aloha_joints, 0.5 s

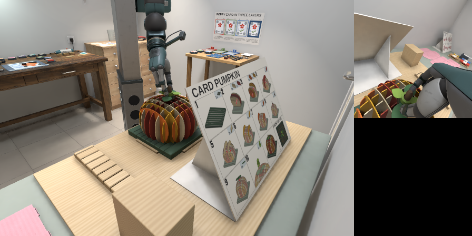R joints 103 65 99 -27 29, -46 -595 1019, 25 -23 -94, -59 -81 4, 19, tips 15 23 125, 16 71 126, 6 43 71. Torso joints 941. Base. Camera -234 -1184 1246, 31 82 -47, 94 -34 1
[1.797, 1.131, 1.726, -0.474, 0.512, 0.19, 0.015, 0.023, 0.125, 0.016, 0.071, 0.126, 0.006, 0.043, 0.071, 0.941, 0.000, 0.000, 0.000]

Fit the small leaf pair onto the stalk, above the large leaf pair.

[1.797, 1.098, 1.749, -0.465, 0.511, 0.23, 0.016, 0.021, 0.125, 0.016, 0.073, 0.126, 0.006, 0.043, 0.074, 0.941, 0.000, 0.000, 0.000]
